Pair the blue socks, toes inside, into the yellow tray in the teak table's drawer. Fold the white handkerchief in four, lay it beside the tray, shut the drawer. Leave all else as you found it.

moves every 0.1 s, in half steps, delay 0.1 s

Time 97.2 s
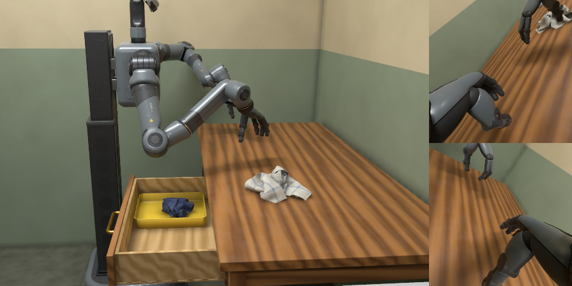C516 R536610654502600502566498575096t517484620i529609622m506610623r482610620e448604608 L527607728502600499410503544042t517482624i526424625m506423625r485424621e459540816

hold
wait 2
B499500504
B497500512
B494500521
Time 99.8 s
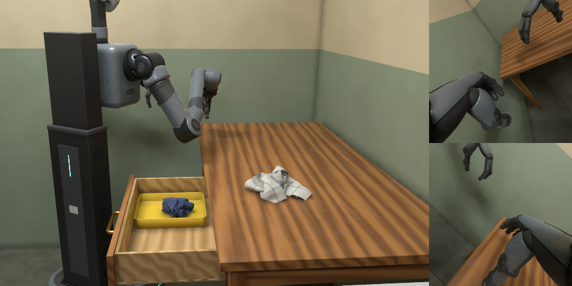C516 R482610758499600502472498596096t517484620i529609622m506610623r482610620e473604661 L414607791502600501414503448042t517482624i526424625m506423625r485424621e300540777

R502500499 B482498564
B483498560
B484499554
B487499548
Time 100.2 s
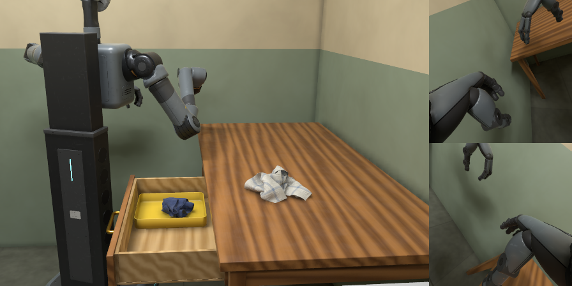C516 R461610770499600502454498589096t517484620i529609622m506610623r482610620e471604672 L388607788502600502426503433042t517482624i526424625m506423625r485424621e279540753

L502500500 B488499543
B490499538
R502500500 B492499530
L502500500 B494499522
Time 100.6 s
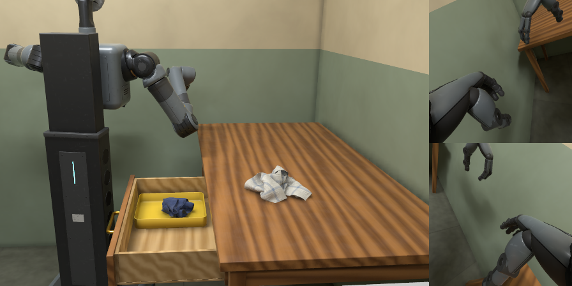C516 R446610774499600502443498582096t517484620i529609622m506610623r482610620e469604678 L371607784502600502435503424042t517482624i526424625m506423625r485424621e269540737

B496499515
R504502500 B498499508
L502500502 B497499503
B491499501
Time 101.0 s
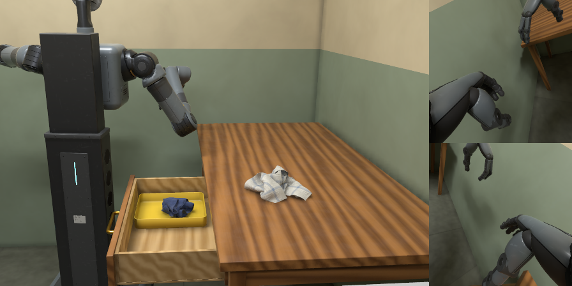C516 R442610775499600502440498580096t517484620i529609622m506610623r482610620e469604679 L367607782502600502438503421042t517482624i526424625m506423625r485424621e267541733

B482499500
R498496494 B472499498
B464500494
B456500492
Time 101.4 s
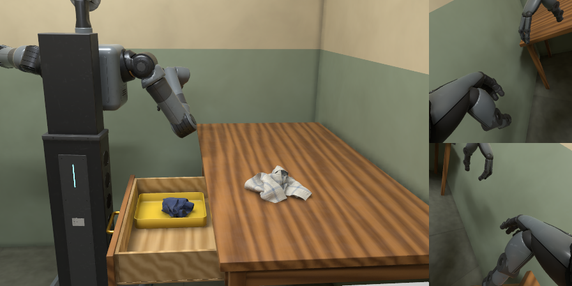C516 R440610767499600501439498579096t517484620i529609622m506610623r482610620e468604669 L365607773502600502439503421042t517482624i526424625m506423625r485424621e266540720

B449500493
B444500494
B439501494
B435501494
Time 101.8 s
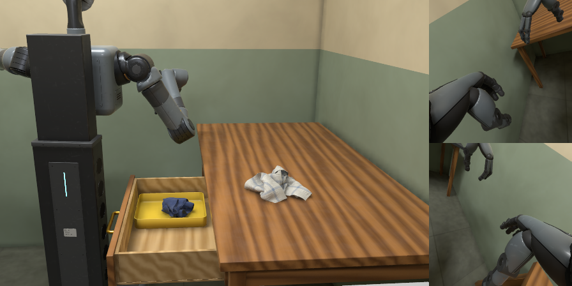C516 R440610744499600502439498579096t517484620i529609622m506610623r482610620e467604644 L365607750502600502439503421042t517482624i526424625m506423625r485424621e265541696

B434501495
B433501496
B432501496
B433501497
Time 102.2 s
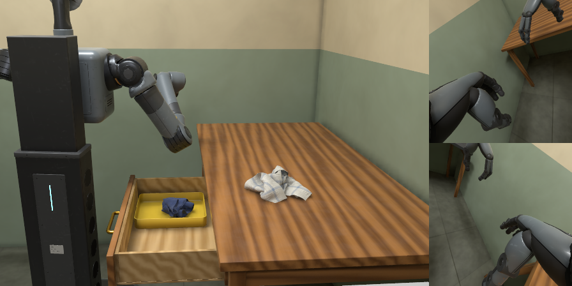C516 R439610713499600502440498580096t517484620i529609622m506610623r482610620e465604613 L364607720502600502438503421042t517482624i526424625m506423625r485424621e264541667

B436501498
B441501499
B446501500
B453501500
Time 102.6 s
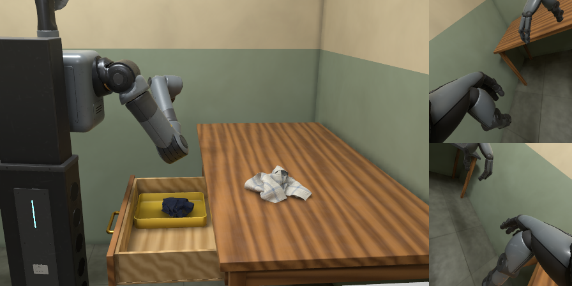C516 R438610684499600502441497580096t517484620i529609622m506610623r482610620e464604586 L363607692502600502438503422042t517482624i526424625m506423625r485424621e263541641

B459501501
B467501502
B476501502
B485501502
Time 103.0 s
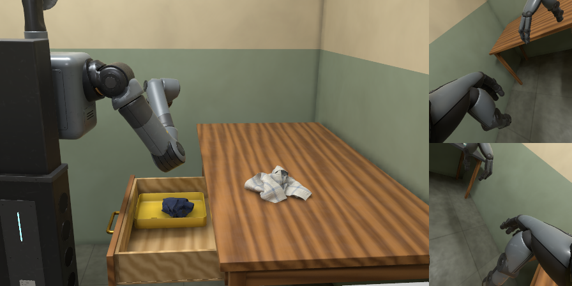C516 R438610667499600502441497581096t517484620i529609622m506610623r482610620e463604570 L363607675502600502438503422042t517482624i526424625m506423625r485424621e262541626

B493501502
B499501499
B502501492
B503501482
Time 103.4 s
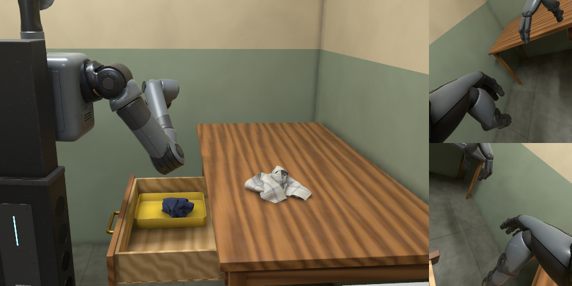C516 R437610665499600502441498580096t517484620i529609622m506610623r482610620e463604569 L362607673502600502438503422042t517482624i526424625m506423625r485424621e262541625

B504501473
R504500498 B504501466
L504500500 B505501461
B507501455
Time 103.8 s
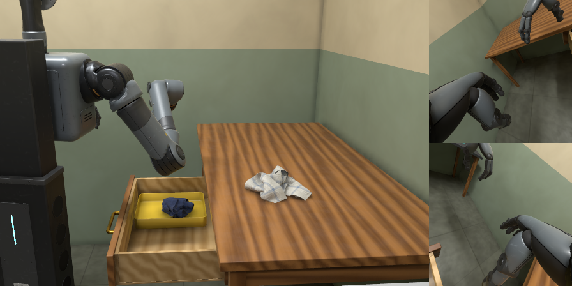C516 R447610660499600502448498585096t517484620i529609622m506610623r482610620e465604561 L373607674502600502431503427042t517482624i526424625m506423625r485424621e270541637

B508501450
R500500500 B508501443
B509500437
B510500431
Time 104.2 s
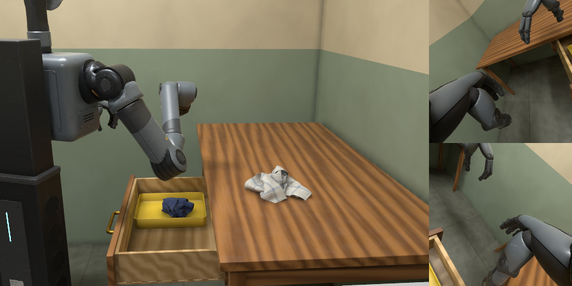C516 R464610650499600502461498592096t517484620i529609622m506610623r482610620e466604549 L393607675502600502421503439042t517482624i526424625m506423625r485424621e286541655

R502500499 L502500499 B510500427
R502500499 B511500423
B512500420
B512500417
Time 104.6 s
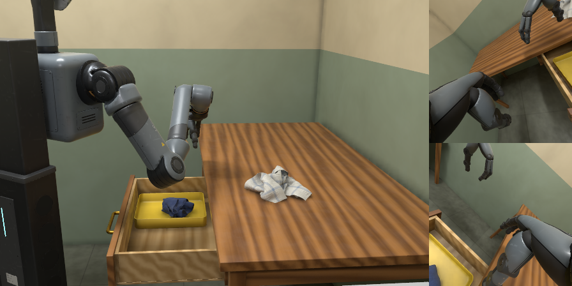C516 R484610632500600502482498598096t517484620i529609622m506610623r482610620e464604532 L420607672502600501410503457042t517482624i526424625m506423625r485424621e313541675

B512500415
B513500413
B513500412
B513500411
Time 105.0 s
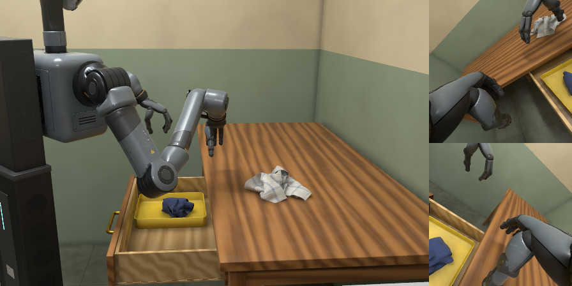C516 R502610606500600502507498600096t517484620i529609622m506610623r482610620e458604514 L450607660503600501402503481042t517482624i526424625m506423625r485424621e347541690

B513500412
B513500413
B512500415
B512500418
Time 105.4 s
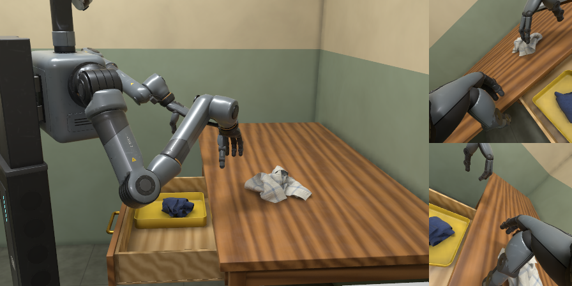C516 R513610576501600502531498595096t517484620i529609622m506610623r482610620e447604498 L476607642503600500400503506042t517482624i526424625m506423625r485424621e383541696

B512500421
B511500425
B510500429
B510500434
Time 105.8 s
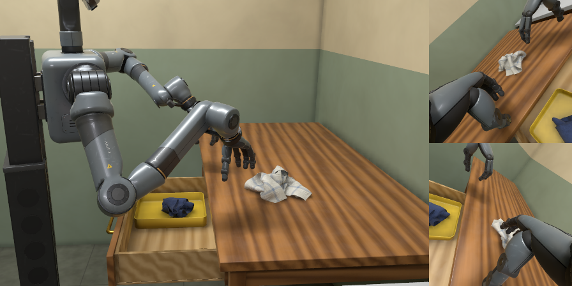C516 R516610547501600502552498585096t517484620i529609622m506610623r482610620e435604486 L495607620502600499404503528042t517482624i526424625m506423625r485424621e416541694

B509500440
B508500446
R500500502 B507500453
B507500460
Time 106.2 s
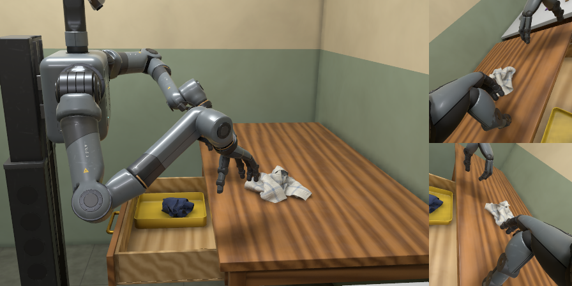C516 R514610526502600502566498575096t517484620i529609622m506610623r482610620e424604480 L505607601502600499410503544042t517482624i526424625m506423625r485424621e439541688

B506500467
L500500502 B504500475
B503500482
R500498502 L498498504 B502500490
